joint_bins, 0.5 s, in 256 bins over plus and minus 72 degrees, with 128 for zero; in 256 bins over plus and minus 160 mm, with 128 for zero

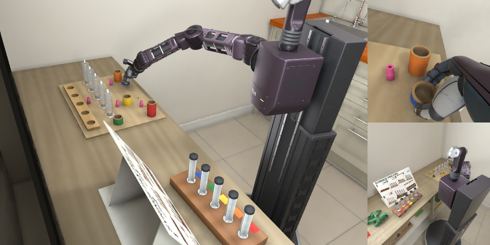R joints 85 64 -121 58 55 -44 128, 525 -605 38, 43 -3 -90, -9 -100 0, 35, tips 13 16 104, 20 64 105, 6 64 105, -8 34 52, -17 33 47. Torso joints 636. Base. Camera 678 835 765, -26 -78 -56, -96 28 6

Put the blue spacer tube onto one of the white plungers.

144 147 134 180 108 106 128 63 129 132 127 128 126 128 127 127 127 128 128 125 128 128 126 128 128 128 128
